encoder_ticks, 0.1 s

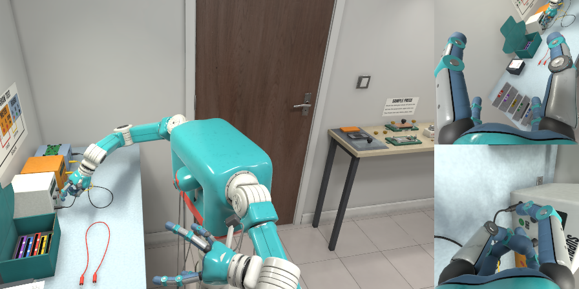R joints 48 56 -42 116 44 -84 120, 531 -269 80, 57 0 -82, 39 -88 27, 0, tips 0 19 94, 26 0 123, 0 26 123, 19 0 71. L joints 11 62 56 102 -55 90 -109, 341 472 395, 58 -80 -15, -79 -60 13, 126, tips 0 73 123, 73 0 123, 0 -73 123, -73 0 123. Torso joints 401. Base. Camera 513 950 914, -41 -78 -46, -89 45 4
2593,2691,1572,3366,2554,1096,3413,0,0,19,94,26,0,123,0,26,123,19,0,71,2178,2758,2681,3207,1427,3077,806,126,0,73,123,73,0,123,0,-73,123,-73,0,123,401,0,0,2048

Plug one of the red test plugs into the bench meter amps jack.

2661,2661,1541,3342,2635,1068,3325,0,0,24,86,27,0,123,0,27,123,17,0,79,2178,2758,2681,3206,1427,3078,806,126,0,73,123,73,0,123,0,-73,123,-73,0,123,401,0,0,2048
